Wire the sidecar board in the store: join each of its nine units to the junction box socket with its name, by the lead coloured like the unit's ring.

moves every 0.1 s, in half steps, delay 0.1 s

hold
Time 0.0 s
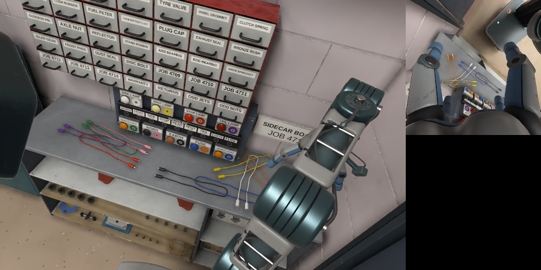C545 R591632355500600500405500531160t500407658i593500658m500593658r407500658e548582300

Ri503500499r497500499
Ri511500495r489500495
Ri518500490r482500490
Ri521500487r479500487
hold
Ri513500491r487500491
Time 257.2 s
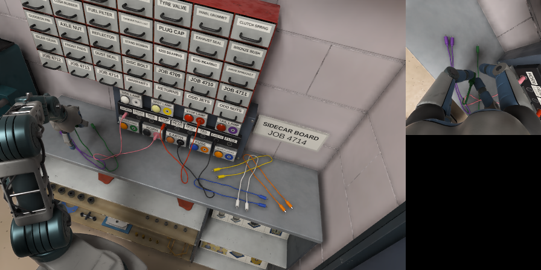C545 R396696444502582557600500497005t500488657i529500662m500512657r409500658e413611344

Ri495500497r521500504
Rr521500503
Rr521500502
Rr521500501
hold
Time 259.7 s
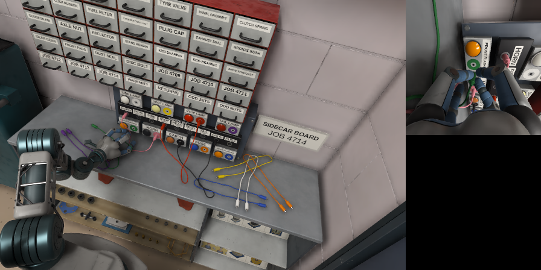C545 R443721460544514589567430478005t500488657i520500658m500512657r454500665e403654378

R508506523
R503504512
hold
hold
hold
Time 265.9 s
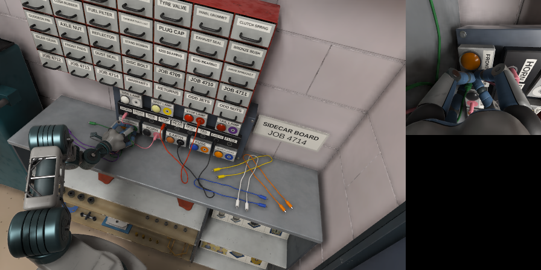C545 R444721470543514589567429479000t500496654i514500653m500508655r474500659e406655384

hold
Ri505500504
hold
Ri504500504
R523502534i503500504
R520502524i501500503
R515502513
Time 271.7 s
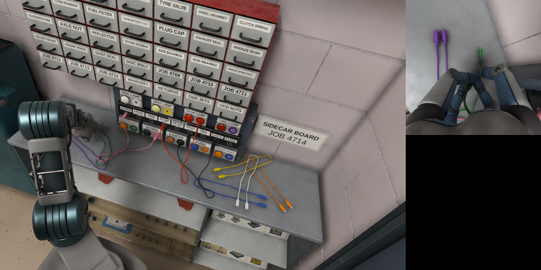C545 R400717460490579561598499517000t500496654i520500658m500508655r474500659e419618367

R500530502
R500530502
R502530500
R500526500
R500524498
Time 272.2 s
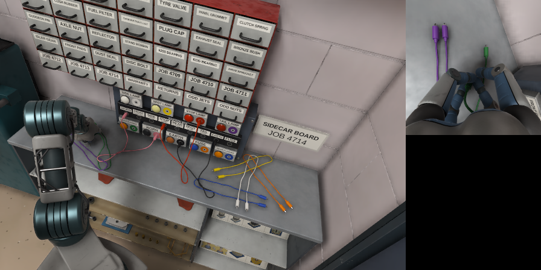C545 R400726461489579560599500517000t500496654i520500658m500508655r474500659e418622373

R500514500
hold
hold
Rt500518488i503500500m500479486r514500494
Rt500485503i508500499m500508500r492500499
Rt500487500
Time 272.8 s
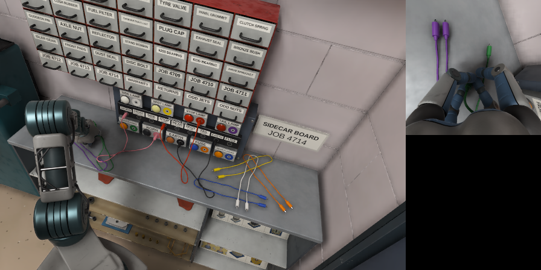C545 R400728461489579561599500517000t500496654i521500658m500508655r474500659e418623374

Rt500487500i508500499m500508500r492500498
Rt500486499i511500500m500509500r490500499
Rt500481502i512500501m500510501r486500501
Rt500478503i513500501m500511501r481500504
Rt500482503m500513502r481500504
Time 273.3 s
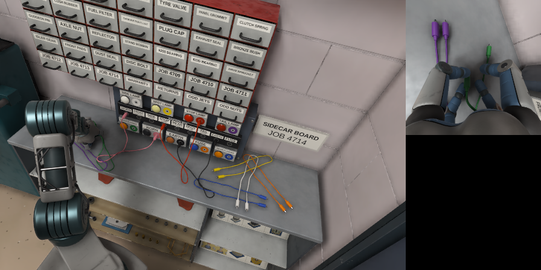C545 R400727461489579561599500517025t500475654i534500657m500519654r468500656e418623374

Rm500513502r481500503
Rm500514502r480500503
Rm500513501
Rr482500503
Rr483500503
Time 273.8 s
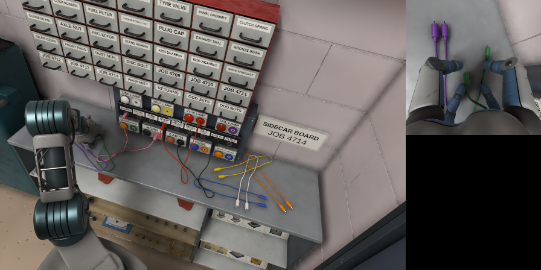C545 R400727461489578561599500517062t500457657i543500658m500538657r464500657e418623374

Rr484500503
R501502496r485500503
R502490491
R501474489r487500503
R501458487r491500503
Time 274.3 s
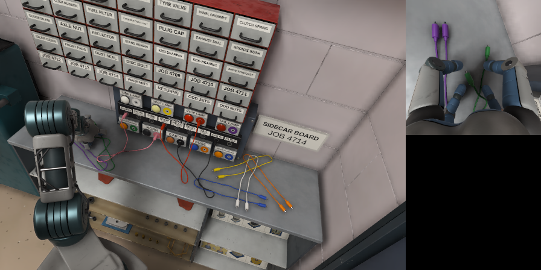C545 R400726460489579561599500517067t500457657i543500658m500543657r460500658e419622373

R501448489r499500502
R503448489r504500499
R504458491r506500498
R502472493r505500497
R501484496
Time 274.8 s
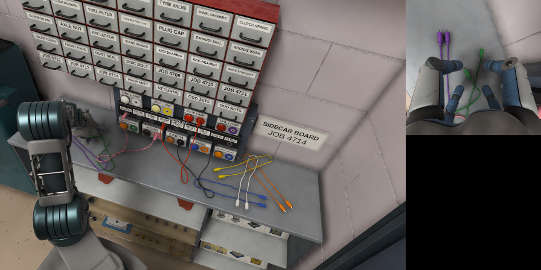C545 R400713457489579561599500517067t500457657i543500658m500543657r455500659e421615363

hold
hold
hold
R502500501497492497500
R503502503493480489500
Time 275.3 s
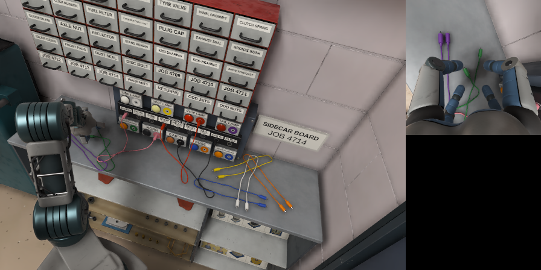C545 R400712457489579560598500518067t500457657i543500658m500543657r457500658e421615363

R505504505489468482500
R507504504486460477500
R510506506481450472500
R510508508478442468500
R510508508477438466500
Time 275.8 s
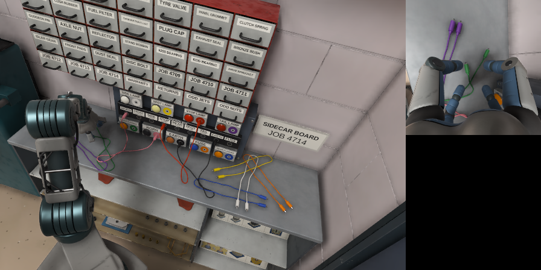C545 R402713457487587548587487547067t500457657i543500658m500543657r457500658e425616368

R510508506477438466500
R508508506479440466500
R508508506480446470500
R505506505484456475500
R505506503489466480500
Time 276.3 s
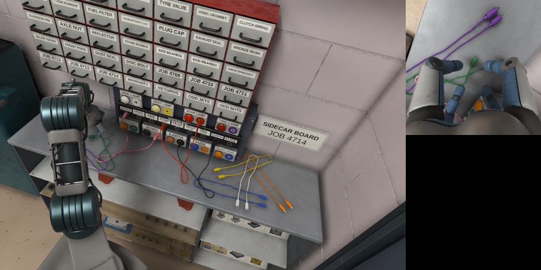C545 R404715459496597524543480588067t500457657i543500658m500543657r457500658e425623379

R502504501492476485500
R502502501493484489500
R502502501497490495500
hold
hold
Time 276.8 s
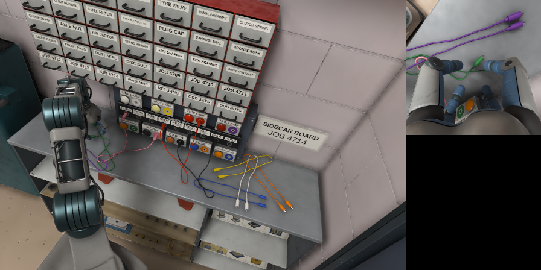C545 R405716459504599516520483597067t500457657i543500658m500543657r457500658e423627384

hold
R495508503498500500500t500506500i531500503m500495500r469500503
R491516506496496501500t500512500i581500480m500489500r419500480
R488524509494494501500t500512500i577500479m500489500r423500479
R488526511494494501500t500512500m500489500
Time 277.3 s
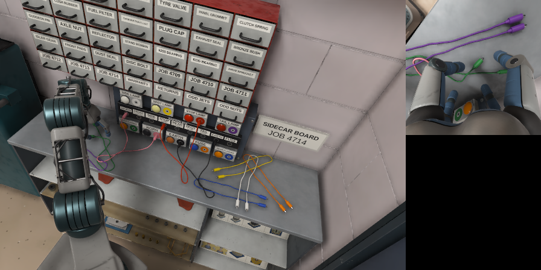C545 R404719460503599514518486597049t500467657i604500651m500535657r396500651e422630386

R488528511494494501500t500512500m500489500
R488526509496494501500t500511500m500489500
R489524507496496501500t500505500m500494500
R493522504496496501500t500503500m500495500
R499520502496496501500t500502499m500497499
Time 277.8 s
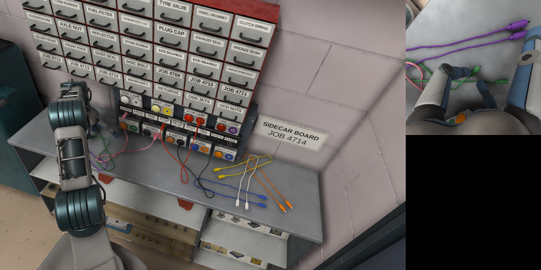C545 R401726462502600509513490599025t500479657i624500638m500523657r376500638e421636392

R499518502t500508496i496500503m500489495r503500503
R498518500498498500500t500503499i499500500m500496499r500500501
R500518500498496500500t500506498i496500504m500490496r503500503
R502516501t500508496i495500504m500487493r507500506
R500512500499498502500t500496502i502500498m500504503r499500499
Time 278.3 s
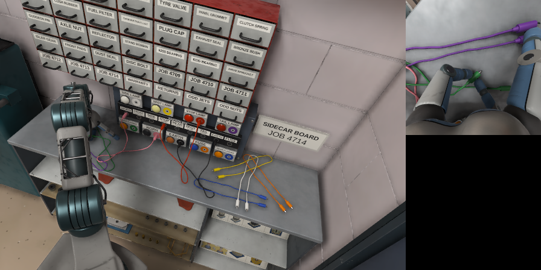C545 R401731462501600508510492599011t500485655i621500640m500515654r378500640e421639393

R500508500t500493503m500507504r497500497
Rt500492504m500509505
Rt500492503i502500498m500505502
Rt500492504i501500500m500501501
Rt500491504m500499500
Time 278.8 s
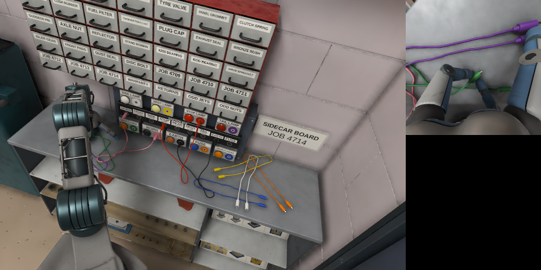C545 R401731463500600507510493599019t500483656i623500638m500521658r376500638e421640394

Rt500500502m500493499
Rt500502501
R501508496500500498500t500503501m500494499
Rt500503501m500495500
Rt500500499m500495498r501500501
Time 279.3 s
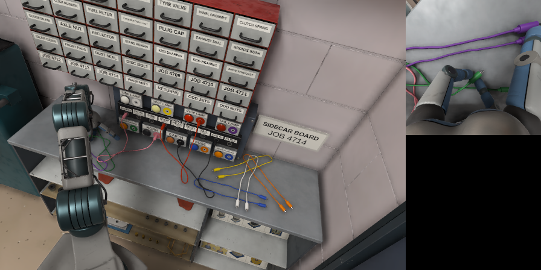C545 R401731462501600507510493599011t500486657i624500638m500516658r376500638e421640394

R500508502t500504497i497500502m500488493r504500504
Rt500508495i494500506m500481489r507500506
Rt500509495i493500506
Rt500509496i493500505r507500505
Ri493500505m500484491r507500505
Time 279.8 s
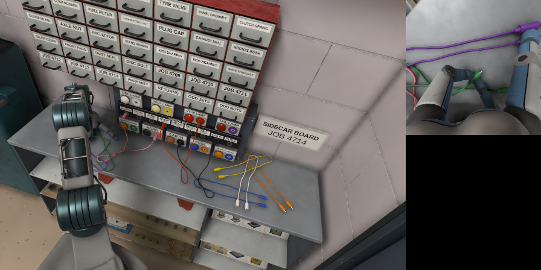C545 R401731462501600507510493599008t500486655i618500643m500514657r382500644e421640394

Ri493500505r507500505
Ri493500505r507500505
Ri493500505r507500505
Ri493500505r507500504
Ri493500504r507500504
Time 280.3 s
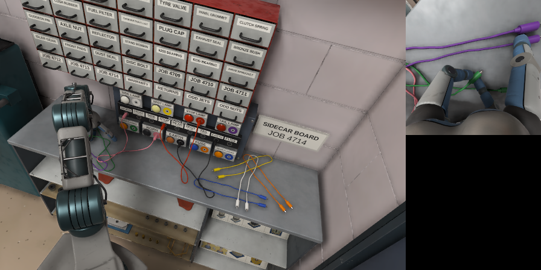C545 R401731462501600507510493599008t500487655i609500650m500514657r392500651e421640394

Ri495500503r506500503
Ri497500502r507500503
Ri496500502r506500503
R502504500
R500496492i497500501
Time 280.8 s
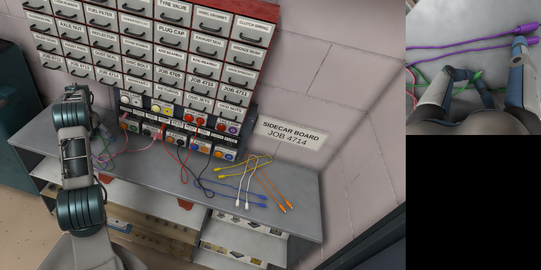C545 R400731462500600507510493599008t500487656i607500651m500514657r401500655e421640394

R496486484i495500502
R483476482i495500503m500483490
R468474487i494500503
R445480495
R426484502500502500500
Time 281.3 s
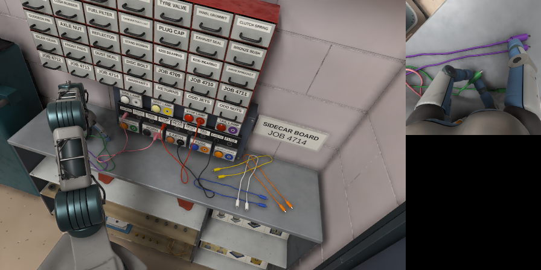C545 R396727459501600507510493599008t500486656i600500655m500514657r403500656e419636391

R429482495498516500500
R439476480499530502500
R462470462497548503500
R479470449497562505500
R486484444495570505500e486462460
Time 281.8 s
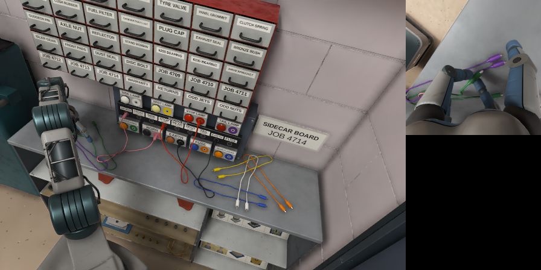C545 R381721453501600505537495593008t500486656i598500656m500514657r403500656e411639388

R486500444495570503500
R488516450494562501500
R494524458496554501500
R496526466496542501500
R493524473498530500500
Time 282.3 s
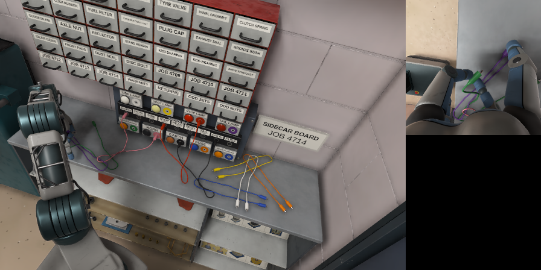C545 R378723440500600501581499558008t500486656i598500656m500514657r403500656e407631380

R497526480498518500500
R498528484498508500500
R498526490
R499520494
R499510496
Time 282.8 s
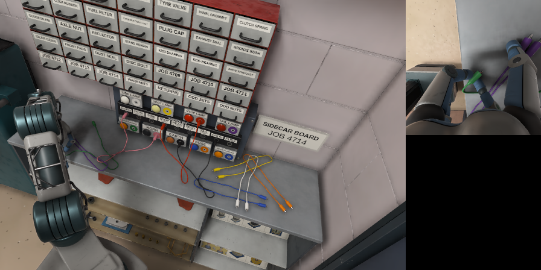C545 R377730436500600500588500548008t500486656i598500656m500514657r403500656e406632379

R500504498
hold
hold
R501500498516500508500t500508496m500485492
R503500495533500519500t500506497m500489494
R504498491540500521500t500505498m500491496
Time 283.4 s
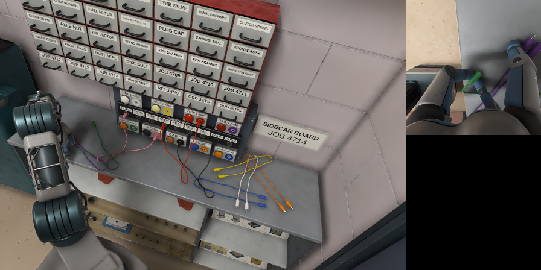C545 R377731436498600504588500548008t500486656i598500656m500513657r403500656e406630377

R504500493540502521500t500503498m500493496
R503500495540500521500t500503499i501500500m500494497r499500499
R503502495538500521500t500503499i503500499r496500498
R505502495538500521500t500502499i505500498m500495498r494500497
R503502495540500521500i506500497m500496498r493500497
